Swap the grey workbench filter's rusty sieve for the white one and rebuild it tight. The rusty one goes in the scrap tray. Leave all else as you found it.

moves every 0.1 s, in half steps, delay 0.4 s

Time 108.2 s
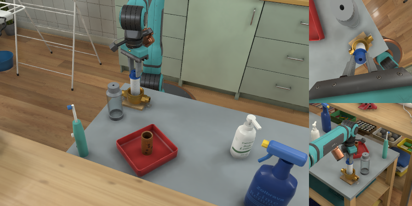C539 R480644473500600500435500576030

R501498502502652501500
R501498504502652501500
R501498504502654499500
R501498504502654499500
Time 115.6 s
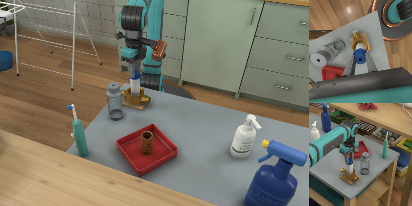C539 R480644473500600499558501581029

R501498504502652499500
R501498504502652499500
R501498504502652499500
R501496504502652499500
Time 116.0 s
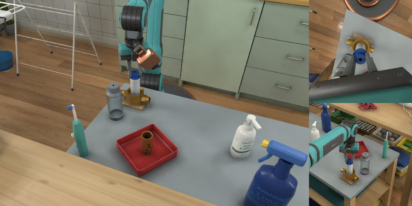C539 R480644473499600500599501513029

R501496504500650500500
R501496504500650500500
R501496504500644500511
R501496504500606500500
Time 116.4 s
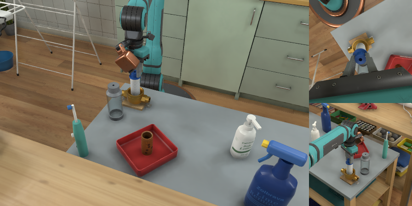C539 R480644473500600500577501436029

R501496502500562500500
hold
R502500499500500500500
R502500501500456500500
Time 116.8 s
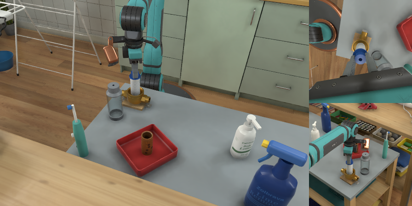C539 R480644473500600500507500400037

R501498502499412498500
R501498502499376498500
R501498502499360498500
R501498502500352500500
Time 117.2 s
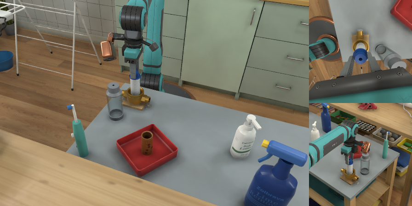C539 R480644473500600500480500402040

R501498502500352500500
R501498502500350500500
R501498502499350498500
R501498502499350498500
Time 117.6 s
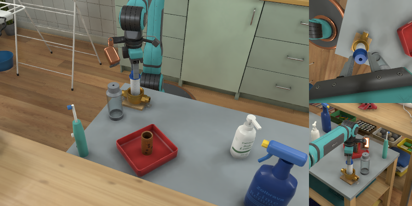C539 R480644473501600501525500403040

R501498502499350498500
R501498502499350498500
R501498502499350498500
R501498502499352498500
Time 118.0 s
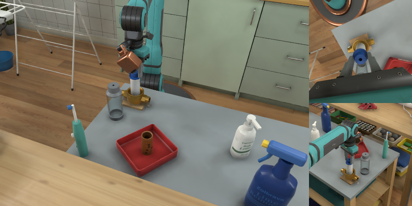C539 R480644473500600501592501460040

R501498502499352498500
R501498502500352500500
R501498502500350500500
R501498502500350500500
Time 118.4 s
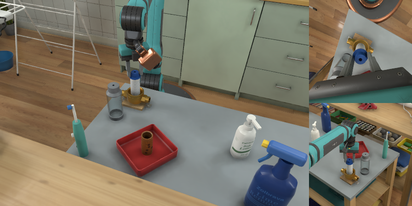C539 R480644473500600501592500540040

R501498502499358498460
R501498502499396498500
R502498501500440500500
R501498504500474500500
